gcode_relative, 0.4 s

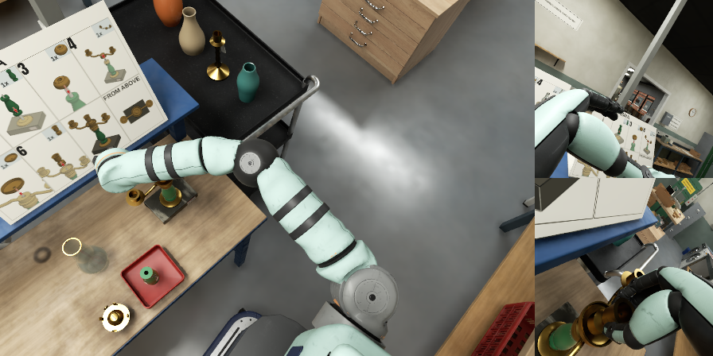R 572 -234 1079, -1 1 -100, -1 -100 -1, 17, tips 14 25 104, 21 55 105, 5 53 105. L 432 228 1434, -3 -100 -6, -96 4 -27, 81, tips 13 10 103, 18 -89 104, 3 -89 105. Base. Camera 188 -22 1952, 17 -39 -91, -80 -59 11

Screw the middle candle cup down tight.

T1 G91 G1 X1.4 Y-0.5 Z2.0 A-0.3 B-0.4 C-4.2 S2.2
T1 M100 (thumb) -1.2 -0.4 -0.2
T2 G91 G1 X-0.1 Y0.7 Z-0.1
